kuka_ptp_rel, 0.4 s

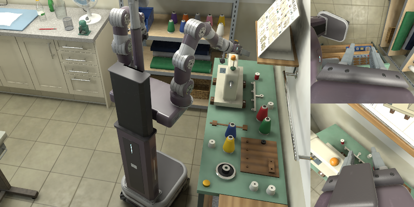R joints 9 3 16 118 69 -28 -77, 506 -358 362, 66 -54 -52, -37 -84 40, 52. L joints 15 -14 5 132 0 49 -92, 298 250 327, 13 3 -99, 97 22 14, 44. Torso joints 730. Base. Camera -1084 -850 1418, 60 44 -67, 56 -82 -4

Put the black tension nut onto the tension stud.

R: PTP_REL {A1 19.96, A2 -3.84, A3 -0.64, A4 4.37, A5 -7.16, A6 22.65, A7 -6.06}
R: GRIP(55.5)
